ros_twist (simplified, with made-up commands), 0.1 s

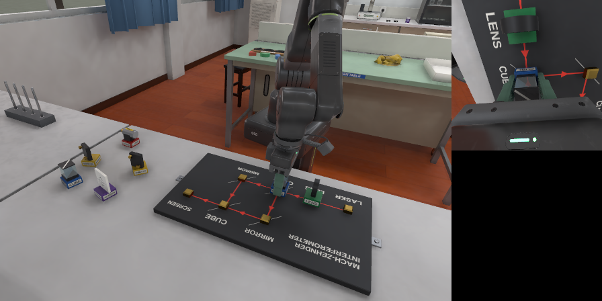R 464 189 31, 0 0 -100, 98 22 0, 40. Camera 1005 407 486, -68 -50 -53, -61 79 3

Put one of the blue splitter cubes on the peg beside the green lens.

twist: {linear: {x: 0.000, y: 0.000, z: 0.000}, angular: {x: 0.00, y: 0.00, z: 0.00}}
gripper: {position: 0.054}
